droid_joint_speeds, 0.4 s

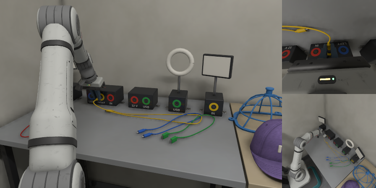R joints -30 31 89 -17 37 35, 656 302 54, 43 5 -90, -11 99 0, 11. Torso joints 318. Base. Camera -197 -316 417, 87 38 -32, 40 -92 -2

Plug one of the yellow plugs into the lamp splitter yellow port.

[0.02, 0.05, -0.08, 0.01, 0.00, -0.03, 1.00, 0.000, 0.000, 0.000, 0.000]
